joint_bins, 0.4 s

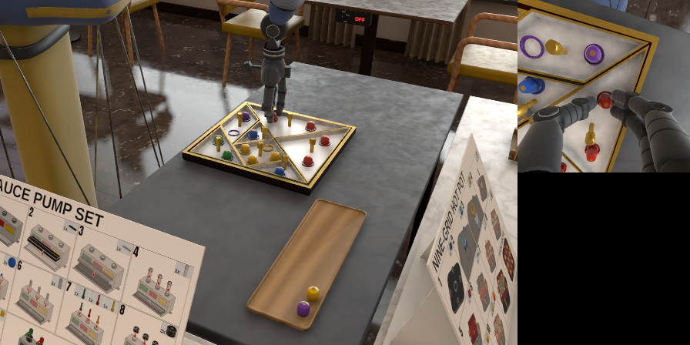R joints 80 28 -113 114 -65 -19 97, 575 -51 39, 1 5 -100, 23 97 5, 23, tips 0 -23 177, 15 22 178, -15 22 179. Torso joints 830. Base. Camera 590 -1496 737, -3 85 -53, 100 5 2

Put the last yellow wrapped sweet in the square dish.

140 137 131 141 122 137 134 38 128 128 128 128 128 128 128 128 128 128 128 128 128
